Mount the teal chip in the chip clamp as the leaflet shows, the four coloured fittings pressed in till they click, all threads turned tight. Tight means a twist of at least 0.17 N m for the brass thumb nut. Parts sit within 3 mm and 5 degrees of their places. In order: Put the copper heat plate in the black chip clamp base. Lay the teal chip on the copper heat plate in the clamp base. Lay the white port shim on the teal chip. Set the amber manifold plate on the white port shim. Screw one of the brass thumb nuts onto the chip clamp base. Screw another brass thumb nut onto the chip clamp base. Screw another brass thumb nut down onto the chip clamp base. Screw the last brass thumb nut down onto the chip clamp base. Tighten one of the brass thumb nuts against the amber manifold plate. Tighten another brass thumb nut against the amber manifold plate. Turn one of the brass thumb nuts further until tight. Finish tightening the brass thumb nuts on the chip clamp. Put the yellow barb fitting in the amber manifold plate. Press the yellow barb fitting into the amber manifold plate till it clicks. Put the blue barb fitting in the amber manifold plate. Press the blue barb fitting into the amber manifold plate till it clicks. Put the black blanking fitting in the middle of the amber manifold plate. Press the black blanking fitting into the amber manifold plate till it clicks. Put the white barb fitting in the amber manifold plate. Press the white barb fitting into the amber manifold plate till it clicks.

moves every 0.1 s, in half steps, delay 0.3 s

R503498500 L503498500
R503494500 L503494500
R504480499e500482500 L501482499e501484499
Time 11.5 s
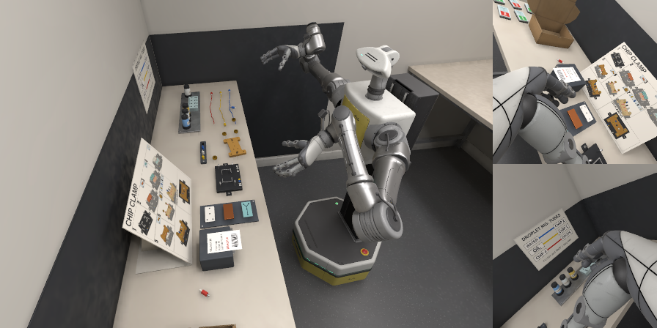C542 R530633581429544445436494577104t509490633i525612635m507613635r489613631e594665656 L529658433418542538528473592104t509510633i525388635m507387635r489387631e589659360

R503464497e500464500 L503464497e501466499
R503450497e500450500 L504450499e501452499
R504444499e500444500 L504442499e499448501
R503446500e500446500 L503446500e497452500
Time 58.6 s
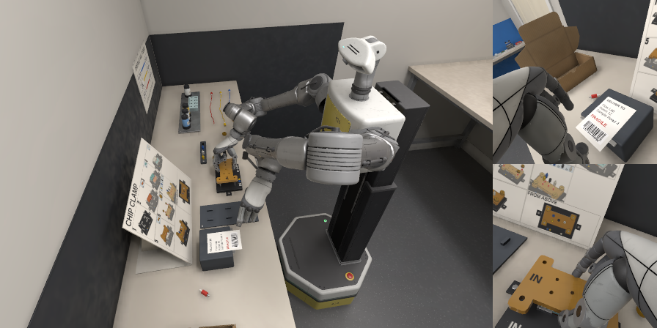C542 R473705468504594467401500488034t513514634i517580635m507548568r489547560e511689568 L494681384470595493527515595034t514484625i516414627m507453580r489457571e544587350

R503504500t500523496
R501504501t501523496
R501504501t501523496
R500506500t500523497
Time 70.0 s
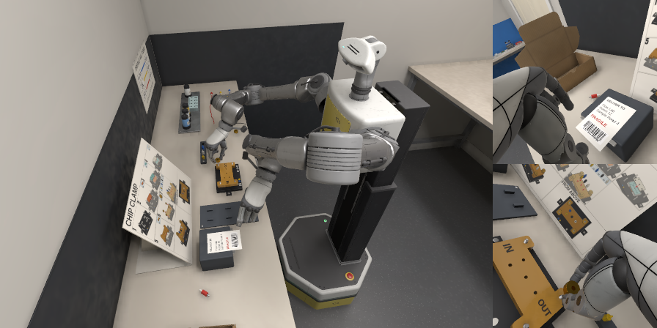C542 R464702480500600500418500442007t516535634i517568635m507548568r489547560e508674576 L494681384470595493527515595034t514484625i516414627m507453580r489457571e544587350

R500508500t501516495
R500504500t501516495
R501502499t501516495
R504502499t501516495
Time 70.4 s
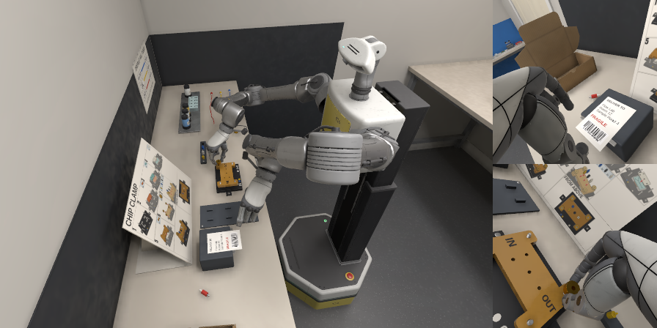C542 R465706481500600500418500442007t516535634i517568635m507548568r489547560e509675577 L494681384470595493527515595034t514484625i516414627m507453580r489457571e544587350

R506500500t501516495
R504500502t501516495
R501502501t501516495
Rt501516495
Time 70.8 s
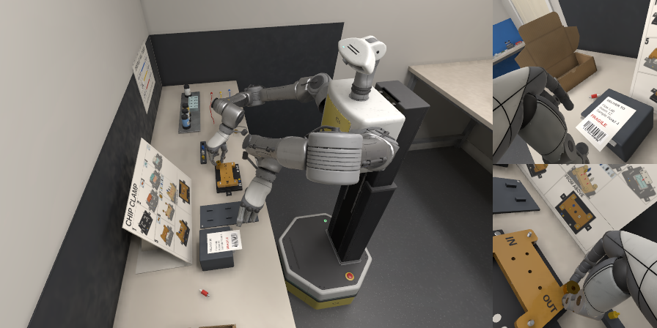C542 R465707481500600500418500442007t516535634i517568635m507548568r489547560e509676577 L494681384470595493527515595034t514484625i516414627m507453580r489457571e544587350

R503502500t501516495
R503502500t501516495
R503502500t501516495
R503500500t501516495
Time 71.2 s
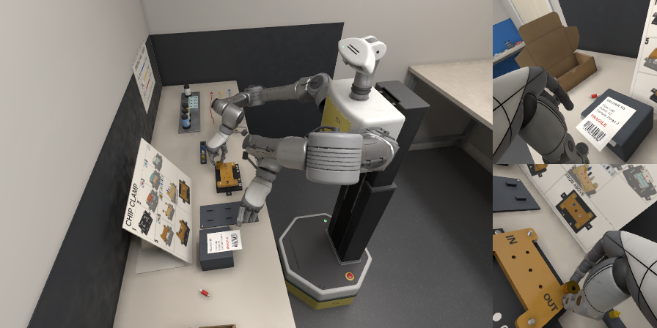C542 R465707481500600500418500442007t516535634i517568635m507548568r489547560e510676577 L494681384470595493527515595034t514484625i516414627m507453580r489457571e544587350

Rt501516495
Rt501516495
R503500500500504500500t501516495
R503500500500516500500t501516495
R503500500500532500500t501516495e492512480
R503500497501556499500t500516495
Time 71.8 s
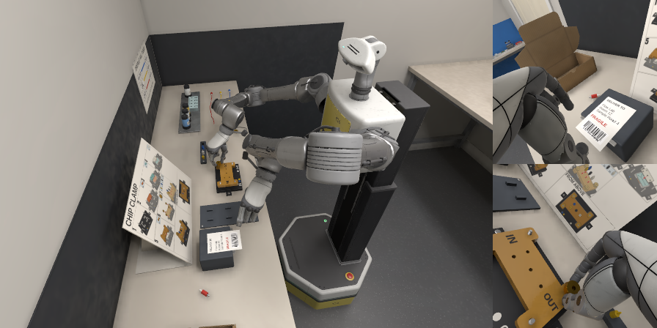C542 R465708481500600500418500443007t516535634i517568635m507548568r489547560e510676577 L494681384470595493527515595034t514484625i516414627m507453580r489457571e544587350

R503500497501578499500t500516495
R504500496500596500500t500516495e452476430
R504500496501606501500t500516495e435438421
R504500496503612500500t500516495e430416410
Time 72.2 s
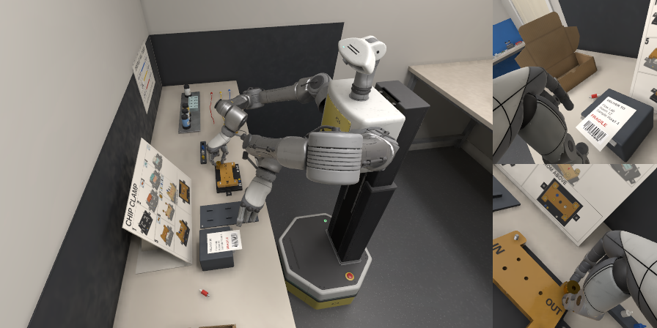C542 R465708481501600500408500462007t516535634i517569635m507548568r489547560e508678573 L494681384470595493527515595034t514484625i516414627m507453580r489457571e544587350

R503500494503612500500t500516495e431394403
R502500496503610500500t500515495e440370400
R501500499503612500500t500514496e454372401
R500500500501614499500t500514496e471400410
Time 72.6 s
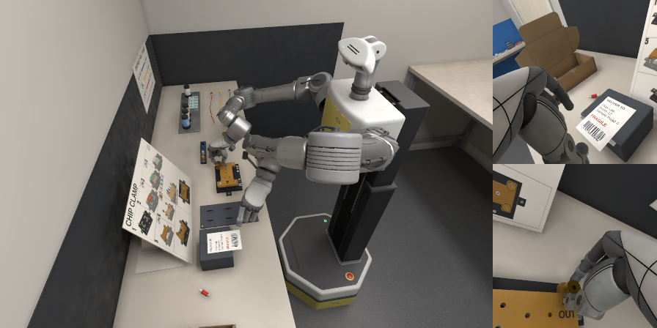C542 R465708480500600499409501542007t516536634i517569635m507548568r489547560e497668559 L494681384470595493527515595034t514484625i516414627m507453580r489457571e544587350

R500498500501612499500t500514496e483436420
R500500500501612499500t500514496e491464435 Le499502501
R500500500500612497500t500514495e493474446
R500500500499610499500t500515495e497468459 Le499502501
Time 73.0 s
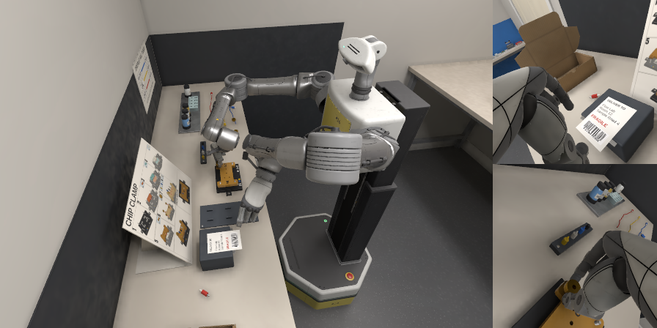C542 R465708480500600500466500594006t516536634i517570635m507548568r489547560e488644540 L494681383470595493527515595034t514484625i516414627m507453580r489457571e543587350

R501500501500610500500t500514495e498464472 Le497502503
R501500501500610500500t500514495e501466483
R501500501499612501500t500515495e500488506
R501500501499612501500t500515495
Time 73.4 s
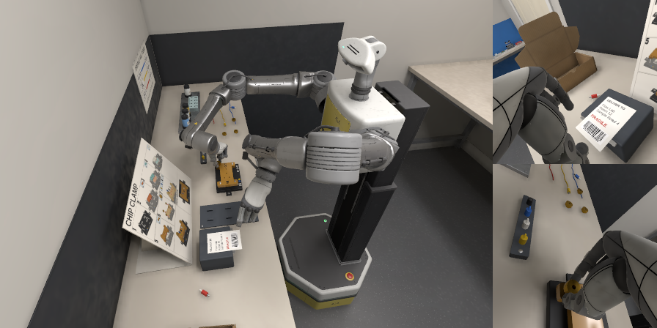C542 R464708480500600500542500591006t516536634i517569635m507548568r489547560e487636530 L494681384470595493527515595034t514484625i516414627m507453580r489457571e544587350

R501500501497610500500t500515496
R501500501497610500500t500515495
R501500501497610500500t500515495
R503500503497610500500t500515495e521510593 Le497502500
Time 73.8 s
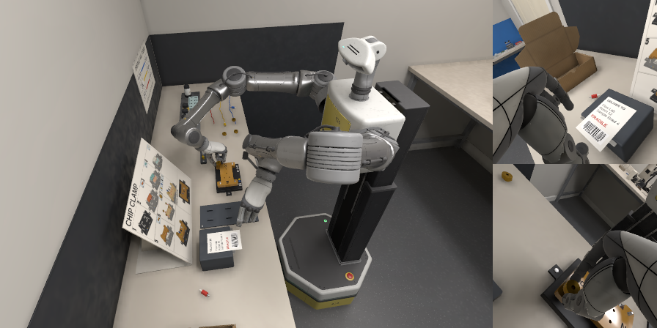C542 R464708480499600501591500542007t516536634i517569635m507548568r489547560e487633532 L494681384470595493527515595034t514484625i516414627m507453580r489457571e544587350

R503500503497610500500t500515495
R504500502499610501500t500516495
R504500502499610501500t500516495
R504500502499610501500t500516495i502484495
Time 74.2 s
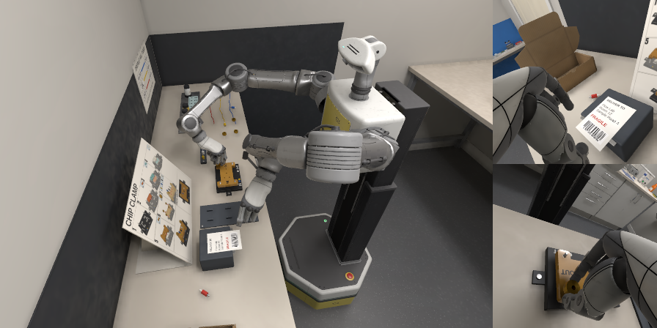C542 R464708481500600501590500456007t516536634i517569635m507548568r489547560e489636549 L494681384470595493527515595034t514484625i516414627m507453580r489457571e544587350

R504500502496610501500t500516495
R503500500497610503500t500516495
R503500500499608501500t500516495
R504500499499592501500t500516495e508384471
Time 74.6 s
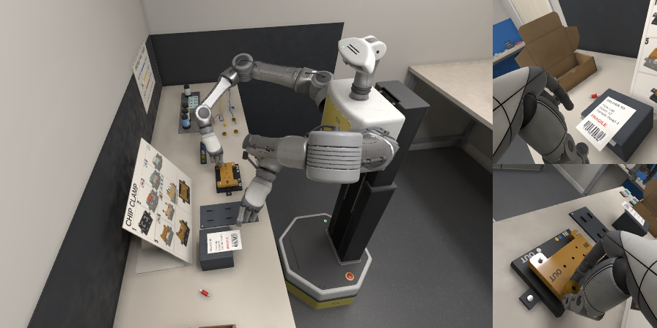C542 R464708481501600502532501405007t516535634i517568635m507548568r489547560e497633569 L494681384470595493527515595034t514484625i516414627m507453580r489457571e544587350

R504500499499572501500t500516495 L501500499
R503498500499542501500t501516495
R503498500500516500500t501516495
R503500500t501516495
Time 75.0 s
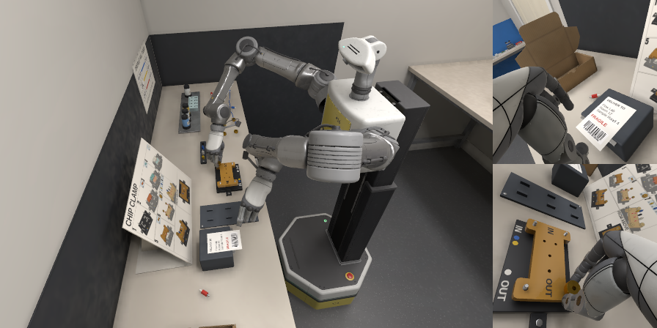C542 R465708481500600500463500407007t516535634i516568635m507548568r489547560e502616573 L494681384470595493527515595034t514484625i516414627m507453580r489457571e544587350

Rt501516495
Rt500512497i502488497
Rt500504499i501496499
R501500499501498501500t500499500i500500499
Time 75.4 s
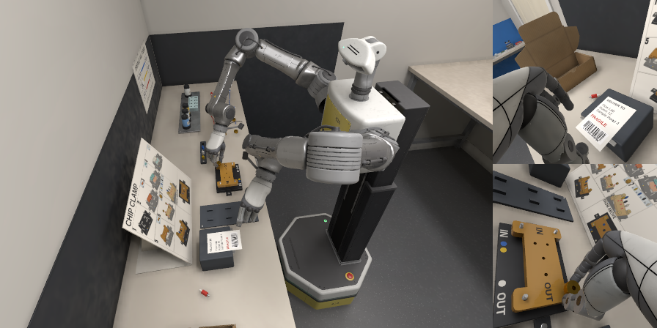C542 R465708481501600500451500413007t516535634i516568635m507548568r489547560e502604566 L494681384470595493527515595034t514484625i516414627m507453580r489457571e544587350

R501500499501490501500i500501500
R501498499500482500500t500499500
R501498499500474500500i500501500
R501498499500462500500t500498500i500503500
R501498499500434500500t500497499
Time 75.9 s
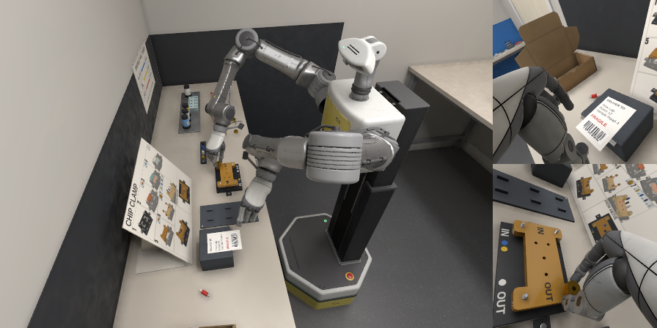C542 R465708481500600501454500411010t516533634i517570635m507548568r489547560e502605566 L494681384470595493527515595034t514484625i516414627m507453580r489457571e544587350

R500498500499408499500i500501500
R501500501499392499500i500499500
R501500499499386499500t500498500i500499500m500499503r500499503
R503498497499384499500i500501501m500499506r500498506
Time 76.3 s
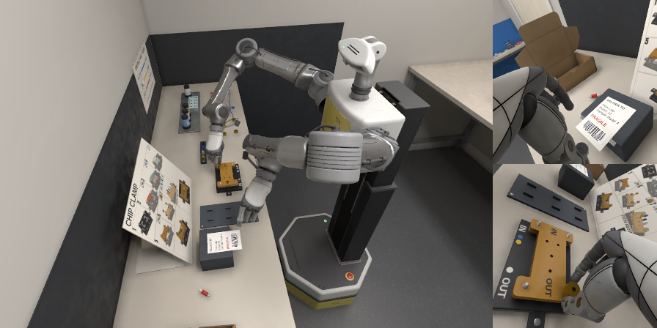C542 R465708481500600501482501402013t515531634i517572635m507548568r489547560e501621574 L494681384470595493527515595034t514484625i516414627m507453580r489457571e544587350

R504496496500384500500t500498501m500500506r500497507
R504498496500384500500i500501500m500500505r500498507
R503498497503384500500r500499505
R501498499504384502500m500500502
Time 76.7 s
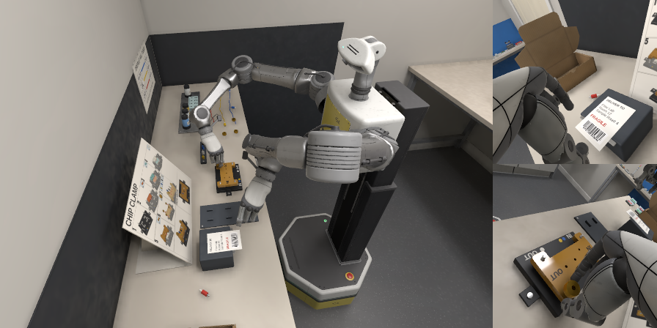C542 R464708481500600500558500418015t515529634i517572635m507547571r489546563e495636566 L494681384470595493527515595034t514484625i516414627m507453580r489457571e544587350

R501498499504384502500m500500502
R503498497504384502500m500500502r500500501
R503498500504384502500m500500502
R503496500503384503500m499500502e497448426
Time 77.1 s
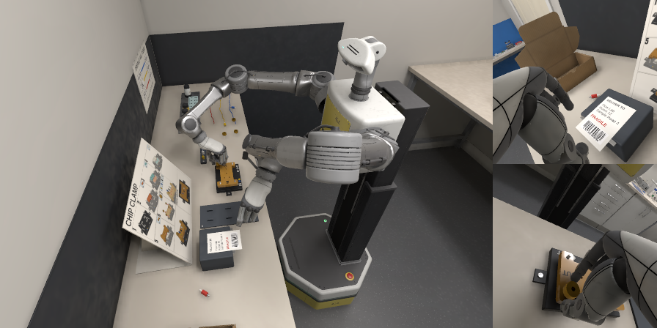C542 R464708481500600498599500487017t515527634i517573635m507547576r489543570e489638545 L494681384470595493527515595034t514484625i516414627m507453580r489457571e544587350

R501496501503384503500m499500502e502432438
R501496501504384504500m500500502
R501498501503384503500
R500498503503384503500
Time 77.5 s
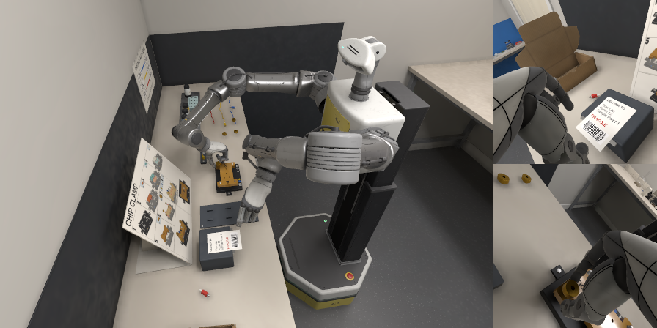C542 R465708480501600498577500564017t515527634i517574635m507547578r489543571e487631530 L494681384470595493527515595034t514484625i516414627m507453580r489457571e544587350

R500496503501384501500
R501496501501384501500e512446519
R503496503500384500500e513458540
R503498503500384500500
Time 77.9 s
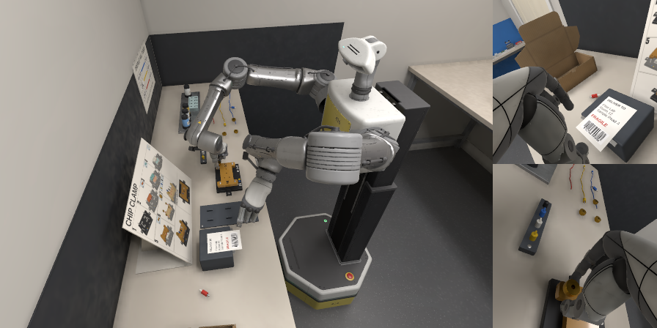C542 R464708480501600500505500600017t515527634i517574635m507547580r489543571e488619525 L494681383470595493527515595034t514484625i516414627m507453580r489457571e544587350

R503498503499386501500
R501498501499386501500
R501498501499386501500
R503498503499386501500
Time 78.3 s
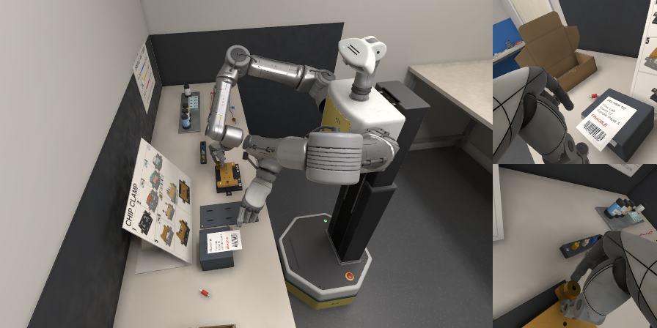C542 R464708480501600500429500571017t515527634i517574635m507547580r489543571e491610533 L494681383470595493527515595034t514484625i516414627m507453580r489457571e544587350

R503498503499388499500e532484587
R501498504499402499500
R500496503497422500500
R500498503497456500500
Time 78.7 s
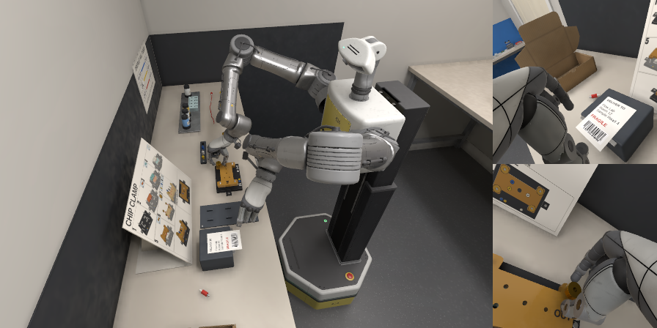C542 R464708480500600501400500496017t515527634i517574635m507547580r489543571e496605551 L494681384470595493527515595034t514484625i516414627m507453580r489457571e544587350

R500498500497484500500
R500498500
hold
Rt500502500
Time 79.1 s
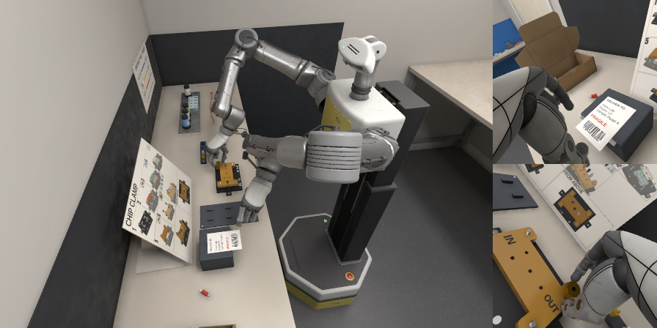C542 R465708481500600501418500443017t515527634i517574635m507547580r489543571e500602561 L494681384470595493527515595034t514484625i516414627m507453580r489457571e544587350

Rt501505500i500496500
R503500500500502500500t501505500
R503500500500506500500t501505500i500496500
R503498500500510500500t500502500i500496500
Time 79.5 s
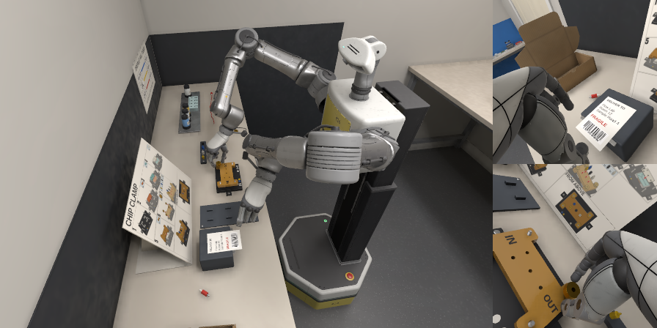C542 R464708481500600500418500443017t515528634i517574635m507547580r489543571e500602561 L494681384470595493527515595034t514484625i516414627m507453580r489457571e544587350

R503498500500520500500t500499500i500496500
R503498500500532500500t500503499i500499499e489506483
R503500500500554500500t501510498i501493498m500500498r500500498
R501498499500576500500t502516496i502487496m500500496r500500497
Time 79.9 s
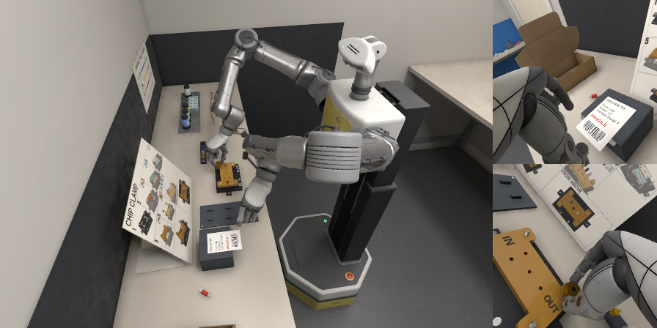C542 R464708481500600500415500447010t515532635i517569636m507547580r489543571e500603561 L494681384470595493527515595034t514484625i516414627m507453580r489457571e544587350

R501498499500594500500t501517495i502484495r500500497e470516427
R501498499501604501500t501517495i502484495m500500497r500500497
R501498499503608500500t501517495m500500497r500500497
R503498500503610500500t501518494m500500497r500500497
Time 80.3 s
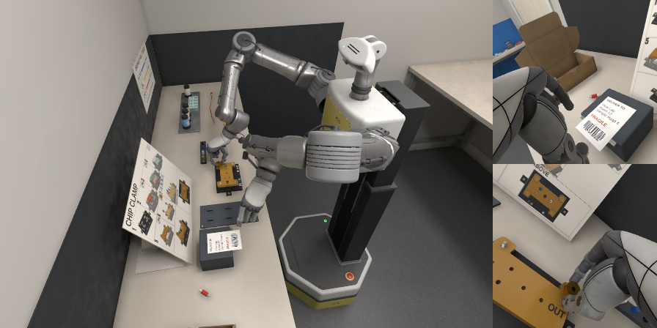C542 R464708481501600499401501488007t516534634i517567635m507547577r489544569e497605556 L494681384470595493527515595034t514484625i516414627m507453580r489457571e543587350

R503498500503610500500t501518494m500500497r500500497
R503498500503610500500t501517494m500500497r500501497e481538427
R503498500501610499500t501517495m500500497r500501497
R503498500500610500500t501517495m500500497r500501497
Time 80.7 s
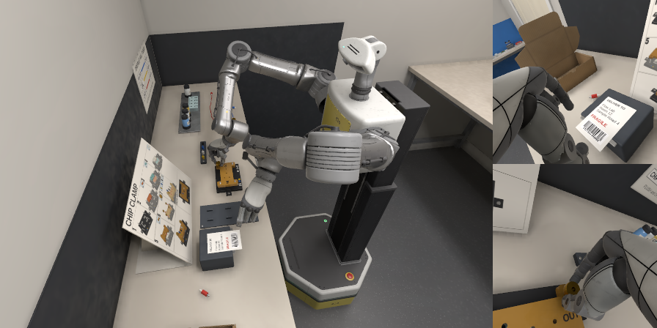C542 R464708481500600499420501560007t516534634i517567635m507547574r489544565e492609539 L494681384470595493527515595034t514484625i516414627m507453580r489457571e543587350

R503498500500610500500t501516495m500500497r500501498
R503498500500610500500t501516495m500501498e491550478
R504498502500608500500t501516495m500501498r500502499e494532479
R503498500500608500500t501516495
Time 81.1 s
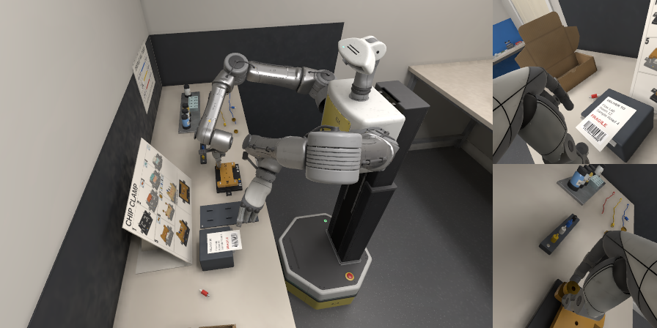C542 R464708481500600500486500599007t516535634i517568635m507547570r489545562e489617528 L494681384470595493527515595034t514484625i516414627m507453580r489457571e544587350

R503498500499608499500t501516495
R503498500497608500500t501516495
R503498500499608501500t501516495e500534544
R503498500499608501500t501516495
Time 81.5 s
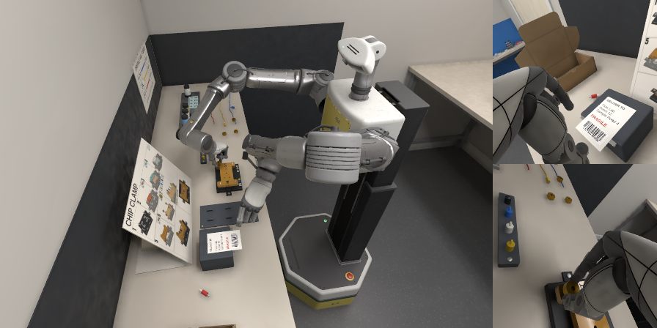C542 R464708481500600501560500580007t516535634i517568635m507548568r489547560e487625525 L494681384470595493527515595034t514484625i516414627m507453580r489457571e544587350

R503498500499610499500t501516495
R503498500499608499500t501516495
R503498500497608500500t501516495
R503498500499608501500t501516495
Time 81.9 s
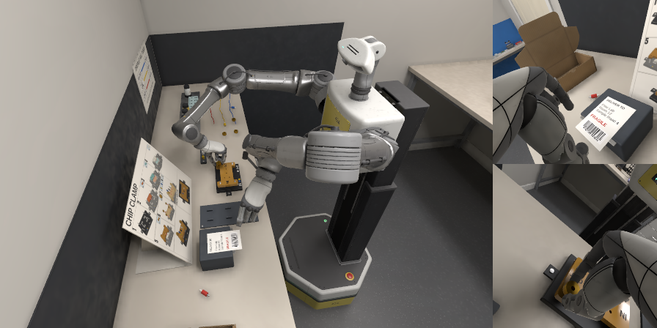C542 R464708481499600500597500524007t516535634i517568635m507548568r489547560e487632535 L494681384470595493527515595034t514484625i516414627m507453580r489457571e544587350

R503498500499610501500t501517495
R503498500499610501500t501517495
R503498500497610500500t501517495
R501498499497608500500t501517495
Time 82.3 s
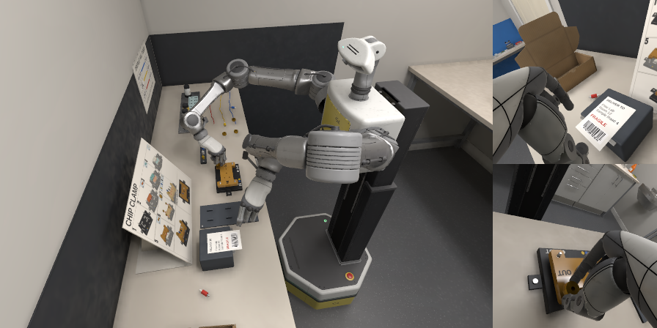C542 R464708481500600501580501440007t516534634i517567635m507548568r489547560e491634554 L494681384470595493527515595034t514484625i516414627m507453580r489457571e544587350

R501498499499608501500t501517494
R503498497499608501500t501518494
R503498497499594501500t501518494e510384469
R503498497499576501500t501517495
